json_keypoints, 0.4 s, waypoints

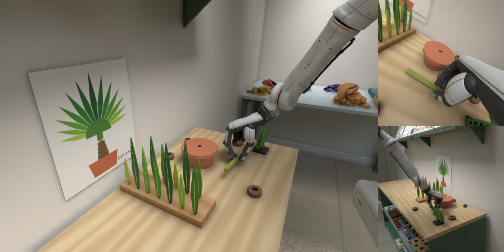R 508 -315 843, 4 14 -99, 96 -29 0, 11, tips 22 48 177, 34 80 178, 9 80 178, -14 58 81, -31 59 73. Base. Camera 490 480 1315, 24 -88 -40, -96 -26 -1
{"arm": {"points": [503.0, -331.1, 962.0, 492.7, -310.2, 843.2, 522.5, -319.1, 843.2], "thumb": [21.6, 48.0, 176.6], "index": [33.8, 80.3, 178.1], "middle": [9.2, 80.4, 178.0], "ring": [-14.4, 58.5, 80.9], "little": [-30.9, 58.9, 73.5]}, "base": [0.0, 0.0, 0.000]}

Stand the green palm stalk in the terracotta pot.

{"arm": {"points": [497.5, -347.2, 967.8, 502.6, -300.7, 856.9, 520.2, -310.0, 855.6], "thumb": [22.4, 60.9, 173.0], "index": [32.7, 74.5, 176.1], "middle": [8.2, 73.9, 175.9], "ring": [-14.4, 60.5, 79.9], "little": [-30.4, 59.2, 72.1]}}
